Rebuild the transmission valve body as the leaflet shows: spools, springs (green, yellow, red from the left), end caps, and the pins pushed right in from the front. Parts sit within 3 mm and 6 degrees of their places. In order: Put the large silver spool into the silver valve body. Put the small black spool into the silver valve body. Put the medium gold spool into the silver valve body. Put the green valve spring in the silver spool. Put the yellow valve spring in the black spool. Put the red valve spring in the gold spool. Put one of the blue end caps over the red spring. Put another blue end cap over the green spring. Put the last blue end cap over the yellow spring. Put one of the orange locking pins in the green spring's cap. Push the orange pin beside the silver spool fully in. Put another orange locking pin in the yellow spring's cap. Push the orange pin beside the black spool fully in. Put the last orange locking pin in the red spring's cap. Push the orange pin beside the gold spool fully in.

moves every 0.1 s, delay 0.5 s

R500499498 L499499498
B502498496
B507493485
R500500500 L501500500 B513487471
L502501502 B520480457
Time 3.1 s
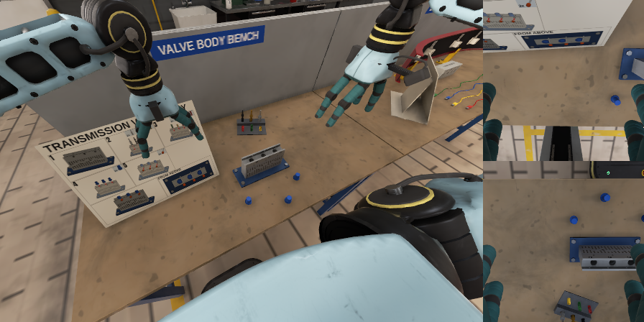C553 R564560334500600500411500455111t519434631i519566631m481566631r481434631e609519273 L455572320500600500590500544112t519566631i519434631m481434631r481566631e408528260

B525474445
B529469435
B532466429
B533464425
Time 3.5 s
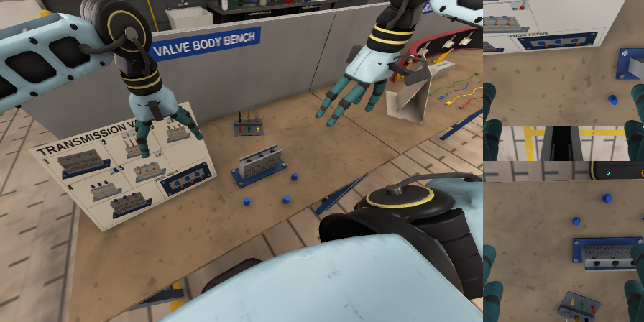C552 R564560334500600500410500455111t519434631i519566631m481566631r481434631e610519275 L456572320500600500590500544112t519566631i519434631m481434631r481566631e409528262

B533464425
B531466428
R500499497 B529469434
B525473444
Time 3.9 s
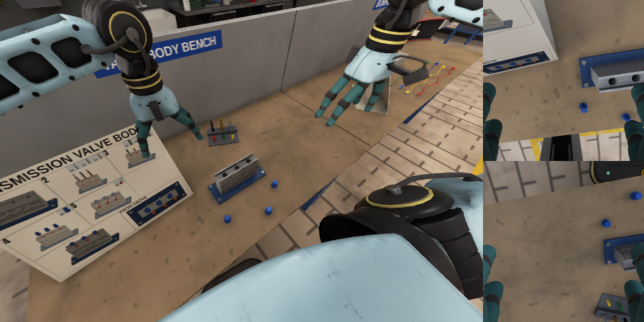C553 R564560334500600500410500455111t519434631i519566631m481566631r481434631e609519274 L456572320500600499590500544112t519566631i519434631m481434631r481566631e409528260

B520479455
B514486469
B508493483
hold
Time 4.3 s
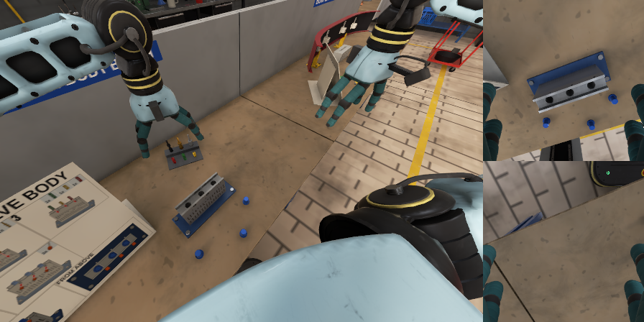C553 R564561334500600499411499455111t519434631i519566631m481566631r481434631e609519272 L455572319500600499590500544112t519566631i519434631m481434631r481566631e408528259

hold
hold
hold
hold
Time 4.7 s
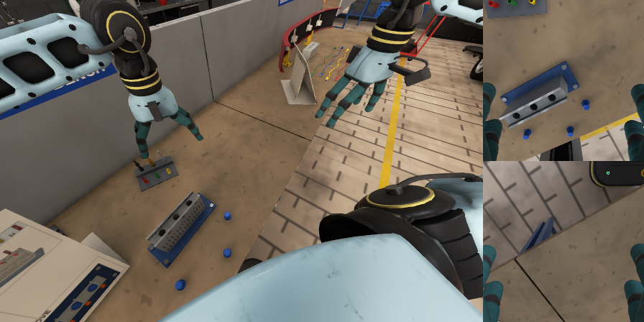C553 R563560333500600499411499455111t519434631i519566631m481566631r481434631e608519272 L455572319500600499590501544112t519566631i519434631m481434631r481566631e407528259

hold
hold
hold
hold
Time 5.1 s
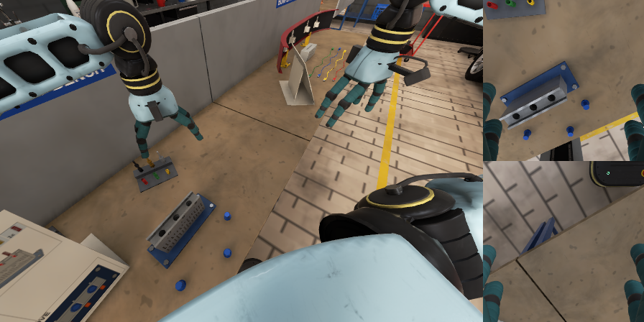C553 R564560334500600500410500455111t519434631i519566631m481566631r481434631e609519274 L455572320500600500590500544112t519566631i519434631m481434631r481566631e408528261

hold
hold
L495503502501499500500t500493500i500507500m500507500r500493500
L491506505502498501500t500488500i500512500m500512500r500488500
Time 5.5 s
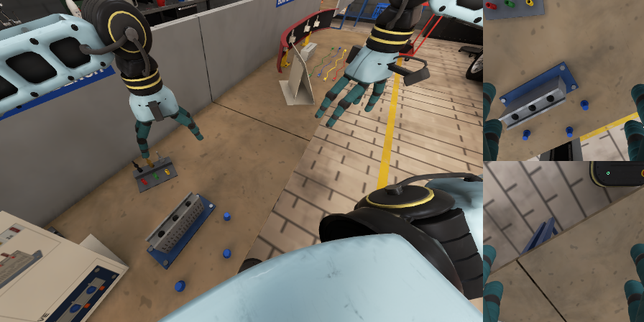C553 R564560334500600500411500455111t519434631i519566631m481566631r481434631e609519273 L455572320500600500590500544112t519566631i519434631m481434631r481566631e408528260

L487508508503498501500t500488500i500512500m500512500r500488500
L487509509503498501500t500489500i500511500m500511500r500489500
L484511511504497502500t500489500i500511500m500511500r500489500
L482513512504497502500t500489500i500511500m500511500r500489500
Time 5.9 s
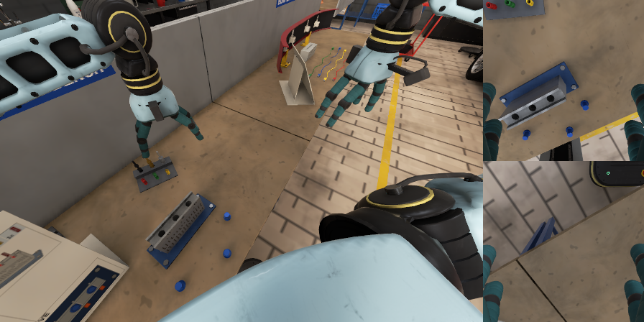C553 R564560334500600500410500455111t519434631i519566631m481566631r481434631e608519273 L455572320500600500589500545109t519563631i519437631m481437631r481563631e408528260

L479515514504496503500t500489500i500511500m500511500r500489500
L479515515505496503500t500489500i500511500m500511500r500489500
L478515516505496503500t500489500i500511500m500511500r500489500
L478516516505496503500t500488500i500511500m500511500r500489500
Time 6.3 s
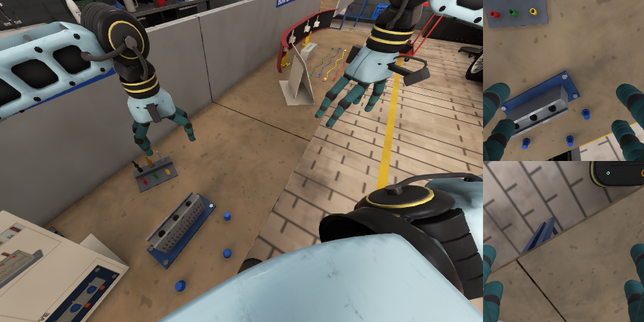C553 R564560334500600500411500455111t519434631i519566631m481566631r481434631e609519273 L451575323499600503588500547085t519550631i519449631m481449631r481551631e407530260

L478516516505496503500t500488500i500512500m500512500r500488500
L478516516505496503500t500488500i500512500m500512500r500488500
L478516516505496503500t500489500i500513500m500513500r500487500
L478516516505497503500t500494500i500508500m500508500r500489500
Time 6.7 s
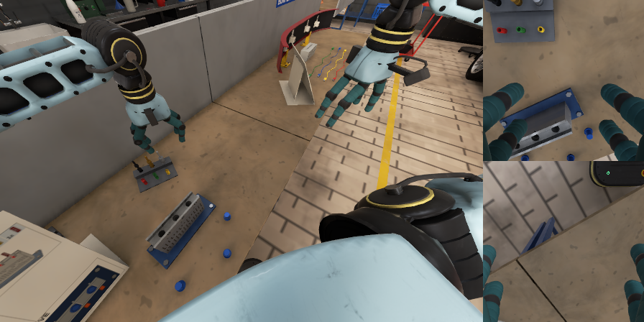C553 R564560334500600500411500455111t519434631i519566631m481566631r481434631e609519273 L444581329495600507586500551059t519536631i519461631m481461631r481539631e406532260

L478516516505496503500t500496500i500506500m500506500r500494500
L478516516505496503500t500496499i500505499m500505499r500496499
L478516516505496503500t500492498i500511497m500511497r500491497
L479516516505496503500t500500499i500502500m500502500r500498500
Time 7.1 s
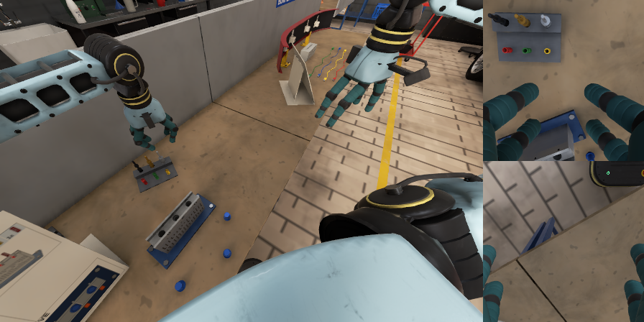C553 R564560334500600500411500455111t519434631i519566631m481566631r481434631e609519273 L436586335492599512583501555031t519522631i519474632m481474632r481526632e405534260

L479517516505496503500t500502500
L478516516505496504500t500504501i500497501m500497501r500503501
L478517516505496504500
L479517515505497504500
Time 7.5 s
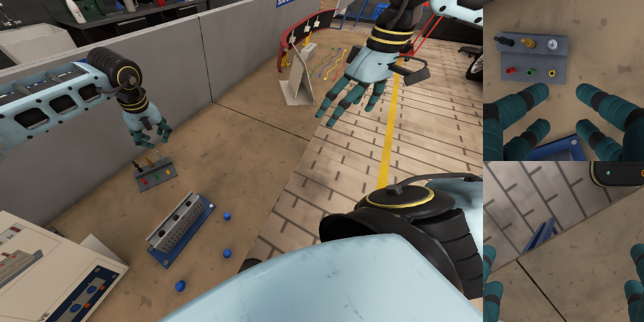C553 R564560334500600500411500455111t519434631i519566631m481566631r481434631e609519273 L429592341488598516581500559018t519516631i519482631m481482631r481518631e405537261

L481518514505497503500
L483519513504497503500
L484520511504497502500
L486520510503497502500
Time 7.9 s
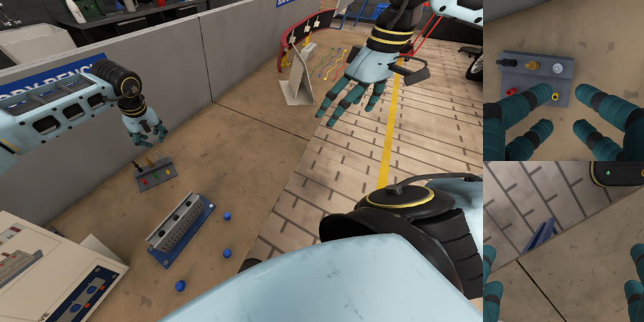C553 R564560334500600500411500455111t519434631i519566631m481566631r481434631e609519273 L422598347483596520578501563019t519518631i519483631m481482631r481518631e407541263

L490519506
L495518502
L498516500501500501500
L499515499
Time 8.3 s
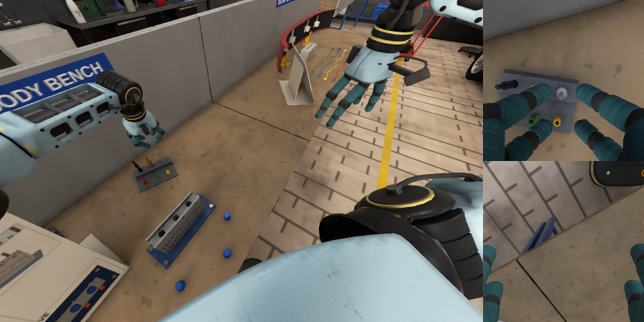C553 R564560334500600500411500455111t519434631i519566631m481566631r481434631e609519273 L415605353479595524575500566020t519518631i519482631m481482631r481518631e409545265

hold
L500505499
hold
hold
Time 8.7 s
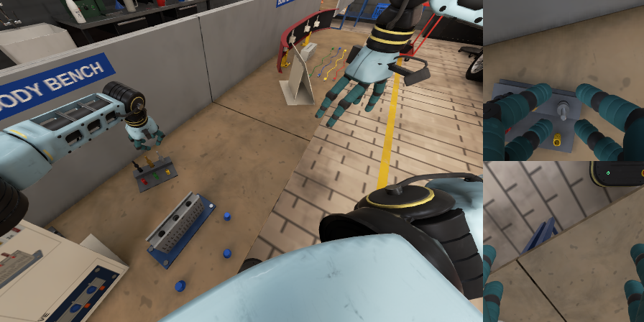C553 R564560334500600500411500455111t519434631i519566631m481566631r481434631e609519273 L413611354478594525575500567020t519518631i519482631m481482631r481518631e410548266

hold
hold
hold
L499499497
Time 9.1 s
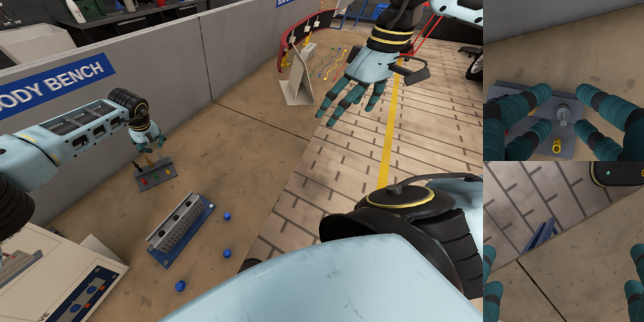C553 R564560334500600500411500455111t519434631i519566631m481566631r481434631e609519273 L413613355477594525575500567020t519518631i519482631m481482631r481518631e410550266

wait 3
L500499498
hold
hold
L500505498
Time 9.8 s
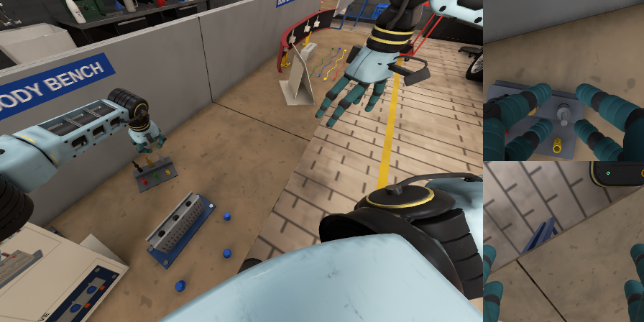C553 R564560334500600500411500455111t519434631i519566631m481566631r481434631e609519273 L413613354477594525575500567020t519518631i519482631m481482631r481518631e410549266

L500510499501500500500
L500514499
L499513499
L499509499
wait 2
L500499498
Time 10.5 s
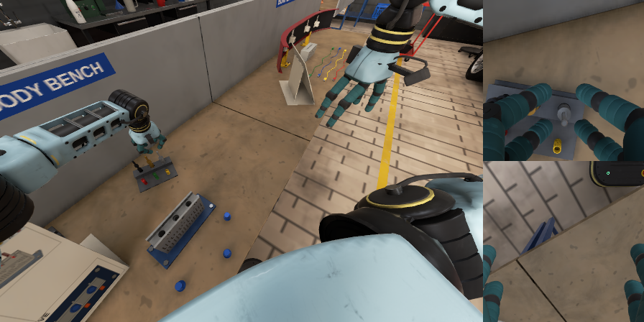C553 R564560334500600500411500455111t519434631i519566631m481566631r481434631e609519273 L413615354477594525575500567020t519518631i519482631m481482631r481518631e410551266

hold
hold
Lt500495500i500505500m500505500r500495500
hold
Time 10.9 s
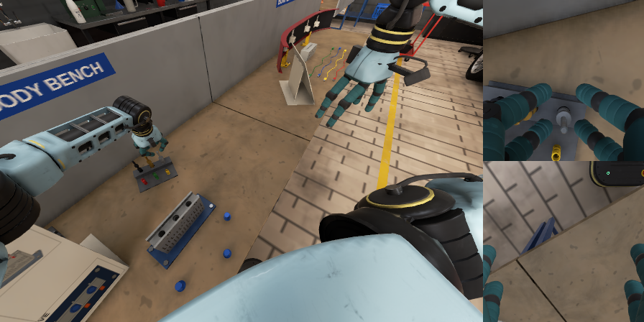C553 R564560334500600500411500455111t519434631i519566631m481566631r481434631e609519273 L413618354477594526575500567020t519518631i519482631m481482631r481518631e410552266

Lt500495500i500505500m500505500r500495500
Lt500495500i500505500m500505500r500495500
Lt500495500i500505500m500505500r500495500
Lt500495500i500505500m500505500r500495500
Lt500495500i500505500m500505500r500495500
L500500498t500495500i500505500m500500499r500500499
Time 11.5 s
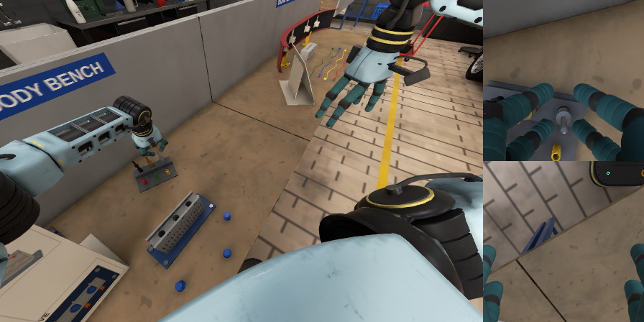C553 R564560334500600500411500455111t519434631i519566631m481566631r481434631e609519273 L413618354477594526575500567012t519514631i519486631m481486631r481514631e410552266

Lt500498499i500503499m500504498r500496498
Lt500496498i500507497m500509496r500491496
Lt500498498i500506497m500508497r500492497
Lt500499499i500503498m500506498r500494498
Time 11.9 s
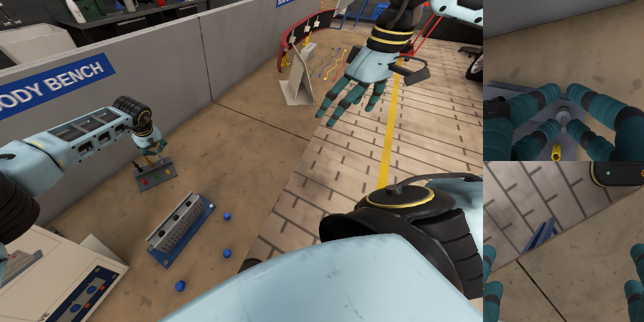C553 R564560334500600500411500455111t519434631i519566631m481566631r481434631e609519273 L413618354477594526575500567001t519508631i519491631m481490632r481511632e410552266

hold
hold
L499489499
L499477499
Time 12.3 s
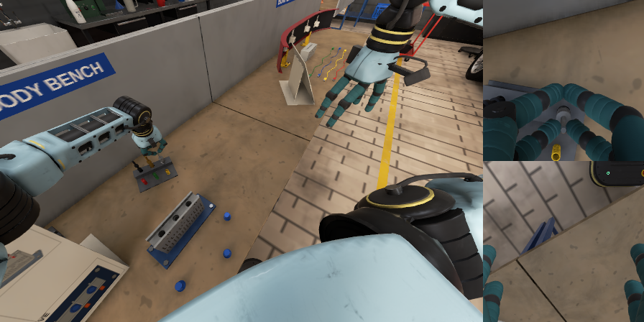C553 R564560334500600500411500455111t519434631i519566631m481566631r481434631e609519273 L413618354477594526575500567000t519507631i519493631m481491631r481510631e410552266

L500461499500499499500
L500451498500498499500
L500442496500497500500
L502439492500497500500
L507449477500496500500
L513464460499495500500
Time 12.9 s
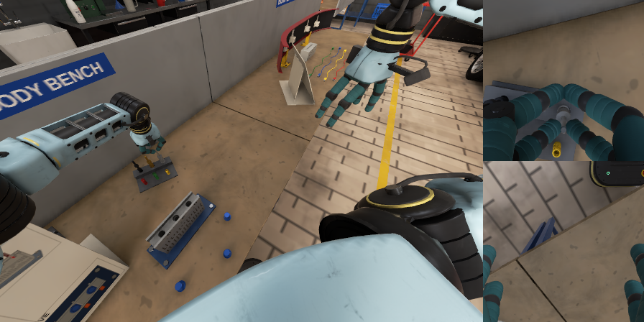C553 R564560334500600500411500455111t519434631i519566631m481566631r481434631e609519273 L413612354477594526574500567000t519507631i519493630m481491631r481510631e410549265

L518480446499495500500e470477471
L520491438499494500500
L522497435499494499500
L523500435499494499500
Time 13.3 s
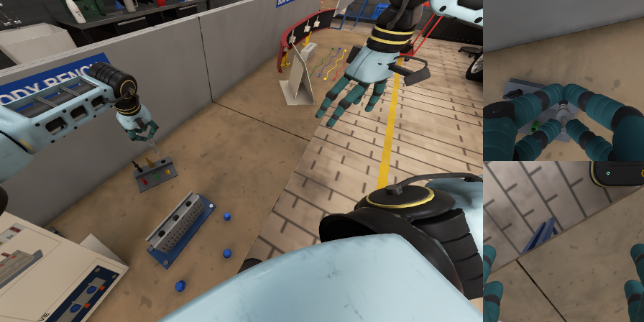C553 R564560334500600499411500455111t519434631i519566631m481566631r481434631e609519273 L414592350476594525572499570000t519507631i519493630m481491631r481510631e408540263

L523500435498495499500
L523501435498495499500
L522500434498494500500
L522501434499494500500e488492479
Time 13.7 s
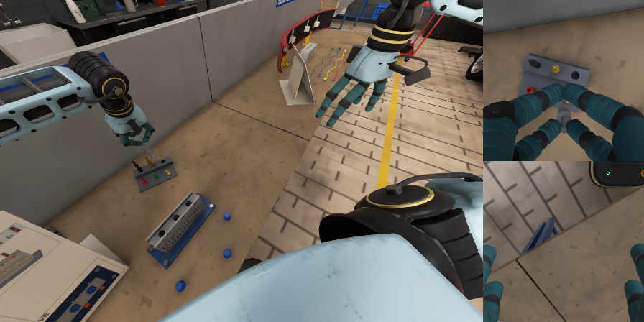C553 R564560334500600500410500455111t519434631i519566631m481566631r481434631e609519273 L421588334475594525568499574000t519507631i519493630m481491631r481510631e397533253

L522500434499494500500e491491481
L523501435498494499500e493492484
L522501436498495499500e495493486
L521502439498495499500
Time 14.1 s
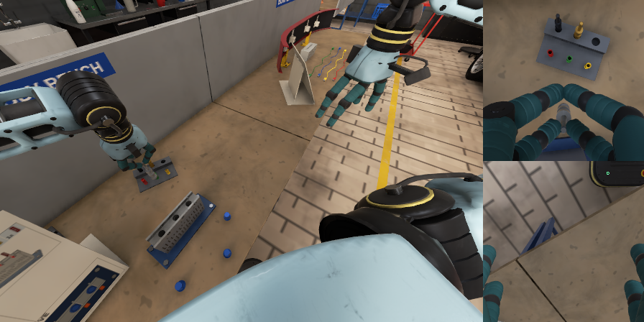C553 R564560334500600499411500455111t519434631i519566631m481566631r481434631e609519274 L429588310473594523562499578000t519507631i519493630m481491631r481510631e390530244

L516507451498496500500
L511512466
L506512482
L503507491499499499500
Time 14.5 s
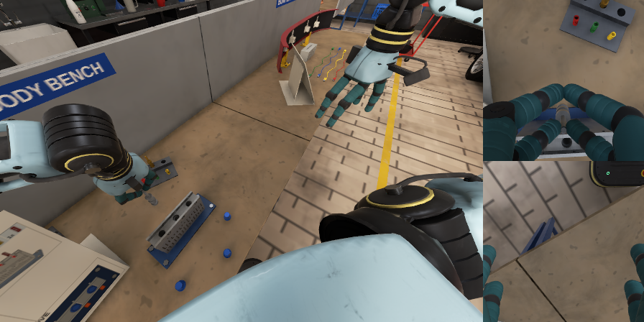C553 R564560334500600499411500455111t519434631i519566631m481566631r481434631e609519274 L436588291472594521558499581000t519507631i519493630m481491631r481510631e387528238

hold
hold
L500500498
hold
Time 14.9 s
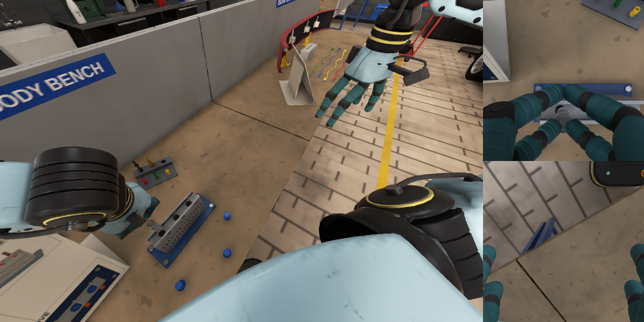C553 R564560334500600500411500455111t519434631i519566631m481566631r481434631e609519274 L440591278471594520555500583000t519507631i519493630m481491631r481510631e387527237

hold
hold
L500500499
hold
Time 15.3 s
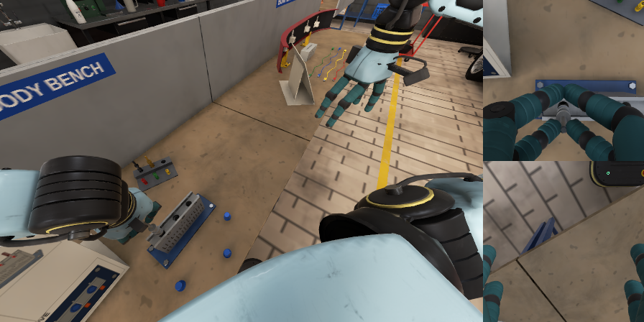C553 R564560334500600500411500455111t519434631i519566631m481566631r481434631e609519274 L441592277472594519555499584000t519507631i519493630m481491631r481510631e387528237

L500500499
hold
hold
hold
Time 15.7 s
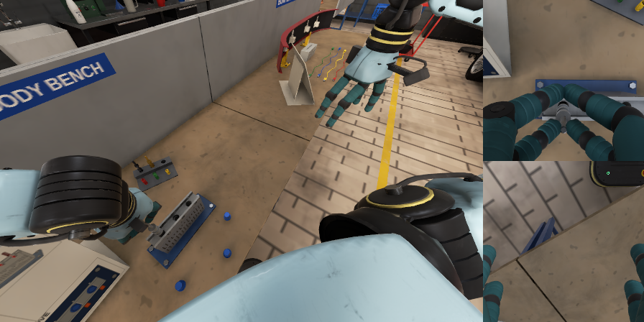C553 R564560334500600500411500455111t519434631i519566631m481566631r481434631e609519274 L441592277472594519555500584000t519507631i519493630m481491631r481510631e387528237

L499506499
L499512499
L499516499
L500516498
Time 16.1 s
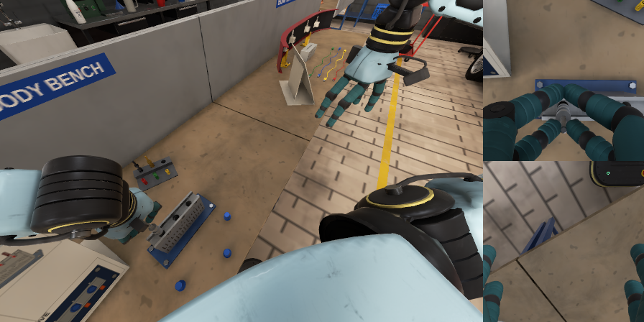C553 R564560334500600500411500455111t519434631i519566631m481566631r481434631e609519274 L441592278472594519555500584000t519507631i519493630m481491631r481510631e387528237

L500518498500500500500
L500522498
L500528499
L499532499500500500500
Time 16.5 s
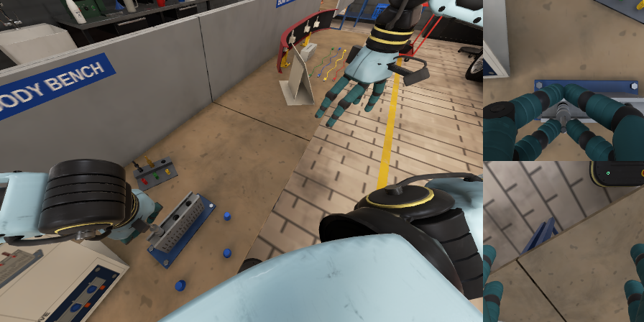C553 R564560334500600500411500455111t519434631i519566631m481566631r481434631e609519274 L441596278472594519555500584000t519507631i519493630m481491631r481510631e387529238

L499533499e501513509
L499529498
L500520498
hold
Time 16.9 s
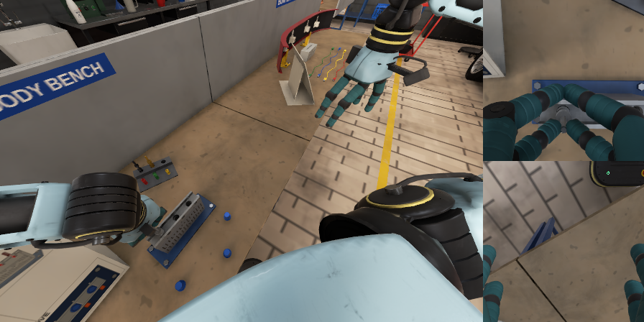C553 R564560334500600500411500455111t519434631i519566631m481566631r481434631e609519274 L441604278472594519555500584000t519507631i519493630m481491631r481510631e387533241

hold
hold
hold
Lt500500499i500502499m500504498r500496498
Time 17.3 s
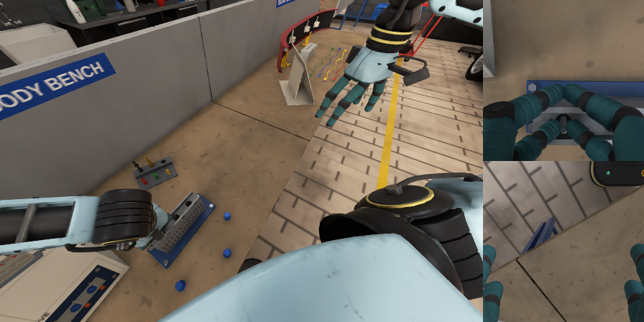C553 R564560334500600500411500455111t519434631i519566631m481566631r481434631e609519274 L440613278471594518555500584000t519507631i519493630m481491631r481510631e388537243

Lt500504500i500496500m500499499r500501499
Lt500509501i500491501m500493500r500506500
Lt500510501i500489501m500492500r500508500
Lm500491500r500508500
Lm500493500
Lr500503500
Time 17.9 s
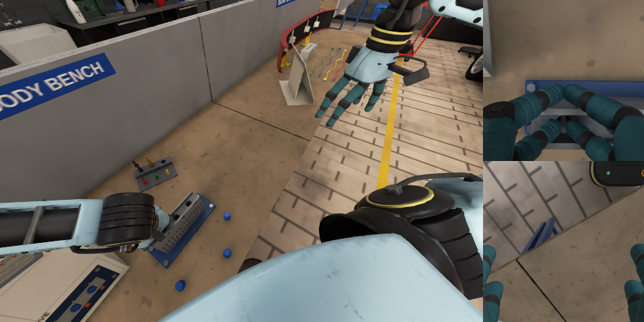C553 R564560334500600500411500455111t519434631i519566631m481566631r481434631e609519274 L441614278472594519555500584000t519508630i519493630m481490631r481510631e388537244

Lm500499500r500501500
Lm500501500r500499500
hold
hold
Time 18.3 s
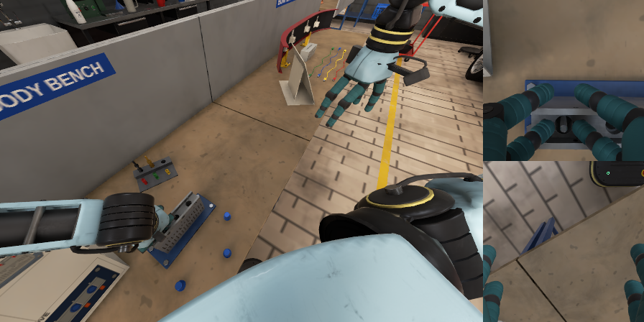C553 R564560334500600500411500455111t519434631i519566631m481566631r481434631e609519274 L441614278472594519555500584018t519518631i519483631m481482631r481518631e388537244

L499487499
L497475502
L487471516
L476476531
L466486545
L460493552
L458498554e499501499
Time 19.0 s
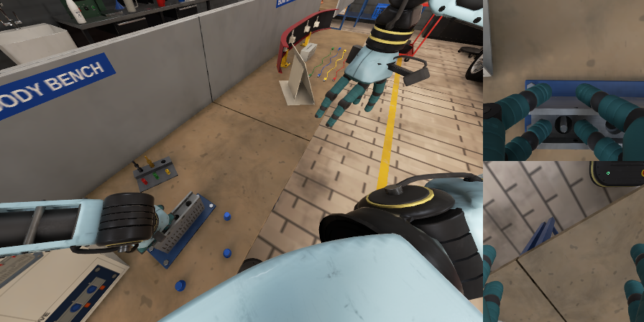C553 R564560334500600500411500455111t519434631i519566631m481566631r481434631e609519274 L440612278472594519555500584019t519518631i519482631m481482631r481518631e388536242

L457499555
L458499555
L458499555
L458500555
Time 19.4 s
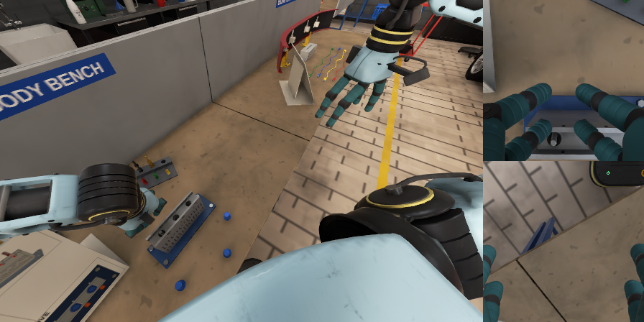C553 R564560334500600500411500455111t519434631i519566631m481566631r481434631e609519274 L433605289472594518555500584019t519518631i519482631m481482631r481518631e385535239

L457500555
L458500555
L458501555
L461506552
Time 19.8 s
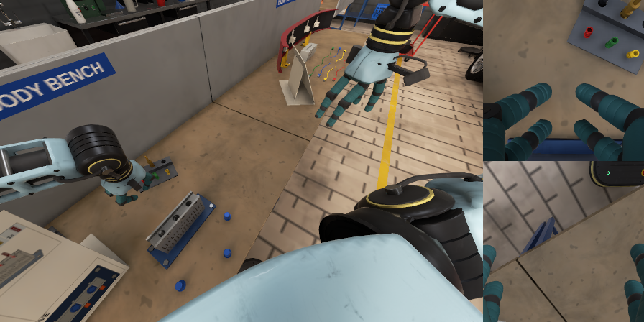C553 R564560334500600500411500455111t519434631i519566631m481566631r481434631e609519274 L419604307472594518555501584020t519518631i519482631m481482631r481518631e387536241

L465513546
L475521531
L486526517
L495521505
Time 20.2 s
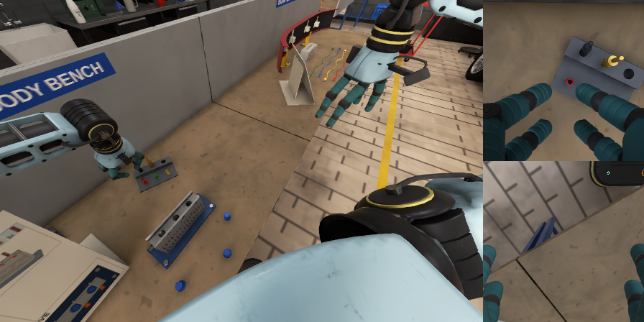C553 R564560334500600500411500455111t519434631i519566631m481566631r481434631e609519273 L405604326472595517555501584020t519518631i519482631m481482631r481518631e391539249

hold
hold
hold
hold
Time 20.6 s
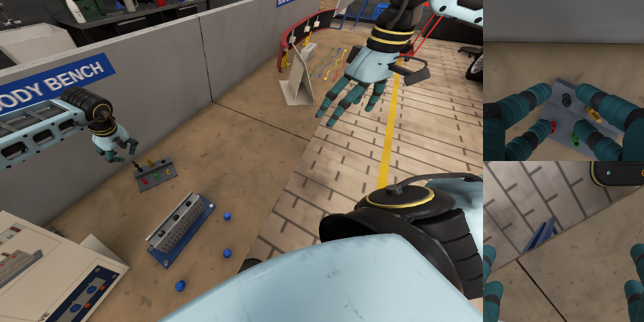C553 R564560334500600500411500455111t519434631i519566631m481566631r481434631e609519273 L394610341472595518555500584020t519518631i519482631m481482631r481518631e398545256

L500506499
L500512499500500501500
L500515499
L500513499
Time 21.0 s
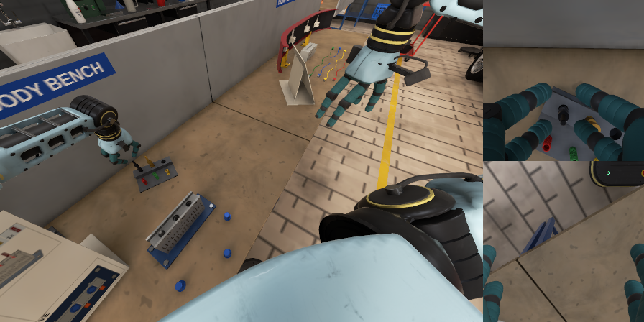C553 R564560334500600500410500455111t519434631i519566631m481566631r481434631e609519273 L393613342472594519555500584020t519518631i519482631m481482631r481518631e398547257

L500508498
L500504498
hold
hold
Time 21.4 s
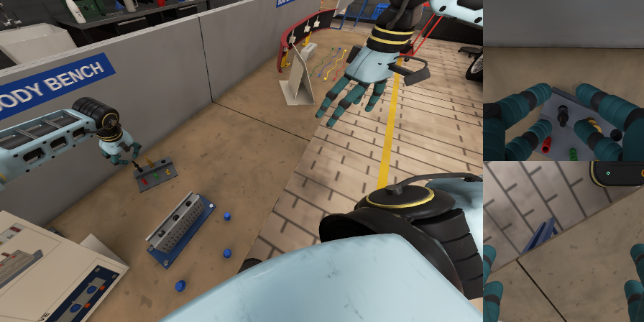C553 R564560334500600500411500455111t519434631i519566631m481566631r481434631e609519273 L393616342471594518555500584020t519518631i519482631m481482631r481518631e398548257

hold
Lt500495500i500506500m500504501r500496501
hold
Lt500495500m500504500r500495500
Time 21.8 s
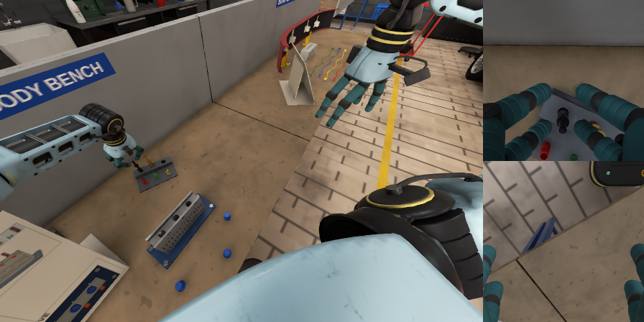C553 R564560334500600500411500455111t519434631i519566631m481566631r481434631e609519273 L394619342471594519555500584020t519518631i519482631m481482631r481518631e398549258

Lt500495500i500506500m500506500r500494500
Lt500495500i500506500m500506500r500494500
Lt500495500i500506500r500494500
Lt500495500i500506500m500506500r500494500
Lt500499500i500502499m500503499r500497499
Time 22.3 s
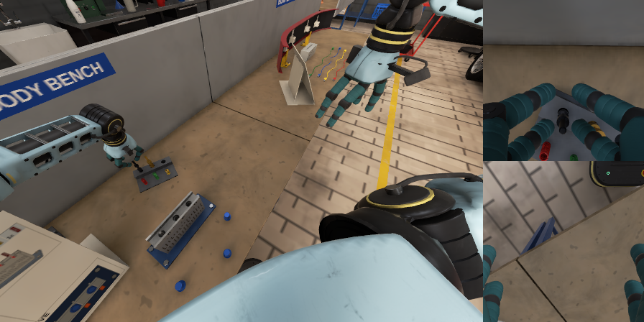C553 R564560334500600500411500455111t519434631i519566631m481566631r481434631e609519273 L394619342471594519555500584010t519513631i519487631m481485631r481514632e398549257

Lt500497498i500506497m500508497r500493497
Lt500494496i500511494m500512494r500488494
Lt500492496i500512494m500514493r500486493
Lt500499499i500503498m500505497r500495497
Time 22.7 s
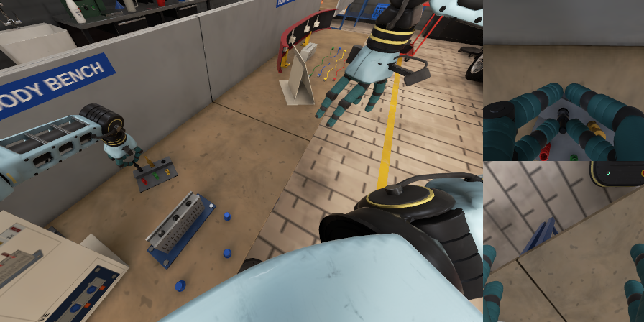C553 R564560334500600500411500455111t519434631i519566631m481566631r481434631e609519273 L394619342471594519555500584000t519507631i519493632m481489632r481509632e398549258

hold
Li500502499m500505498
Lr500495498
hold
L499499498
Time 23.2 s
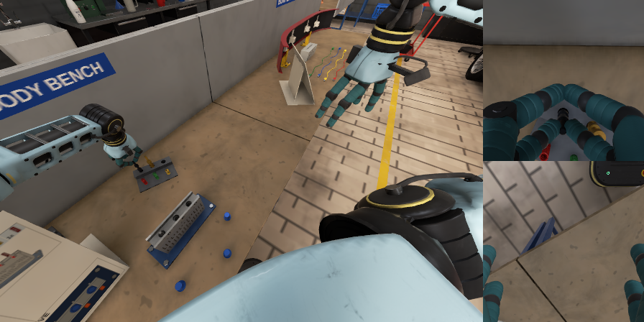C553 R564560334500600500411500455111t519434631i519566631m481566631r481434631e609519273 L394619342471594519555500584000t519507630i519495630m481490631r481509631e398549257

hold
hold
Li500503499
L500499498
